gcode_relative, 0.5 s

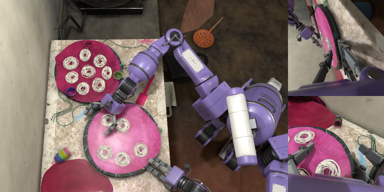R 651 -545 46, 86 -3 -51, -11 -99 -13, 128. L 600 -215 35, 7 -91 -41, -3 41 -91, 25. Camera 852 -146 1510, -30 -21 -93, -67 74 5

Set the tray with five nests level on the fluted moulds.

T1 G91 G1 X-0.4 Y0.9 Z24.6
T2 G91 G1 X-0.1 Y-0.8 Z24.2 A0.0 B0.0 C0.0 S23.9
